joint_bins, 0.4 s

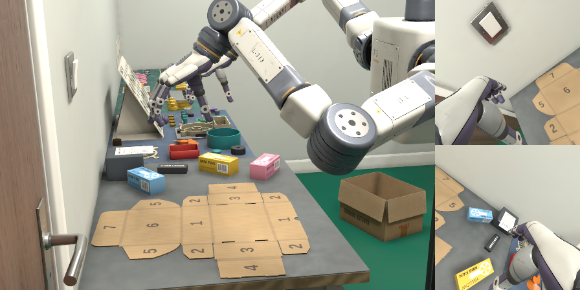R joints -20 128 7 118 83 -33 55, 518 -350 231, 0 0 -100, 100 0 0, 96, tips 15 -12 123, 21 106 124, 4 106 125, -13 107 122, -28 104 102. L joints 73 33 -44 98 48 -102 41, 622 186 309, 0 0 -100, -100 0 0, 88, tips 15 12 123, 18 -105 124, 4 -76 120, -13 -84 122, -27 -93 107. Torso joints 682. Base. Camera 644 1303 582, -8 -95 -28, -100 9 -2

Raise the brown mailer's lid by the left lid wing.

128 128 128 128 128 128 128 255 128 128 128 128 128 128 128 128 128 128 128 128 128 128 128 128 128 128 128 128 128 128 191 128 128 128 127 128 128 130 137 108 129 144 98 131 153 93 128 128 128 128
